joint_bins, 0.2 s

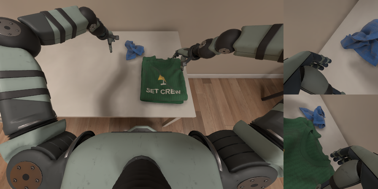R joints 140 41 29 116 28 4 -43, 515 -213 956, 0 1 -100, 94 33 1, 81, tips 13 -9 103, 18 88 105, 3 88 105, -11 88 102. L joints 116 23 49 74 44 -2 -36, 660 184 953, -1 1 -100, -100 2 1, 81, tips 13 9 104, 18 -87 105, 3 -88 105, -10 -88 102. Torso joints 705. Base. Head 0 66. Camera 113 -4 1415, 41 0 -91, 0 -100 0

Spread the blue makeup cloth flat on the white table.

128 129 127 128 128 128 127 255 128 128 128 128 128 128 128 128 128 128 128 128 128 127 128 128 129 128 129 255 128 128 128 128 128 128 128 128 128 128 128 128 128 128 128 128 128 128
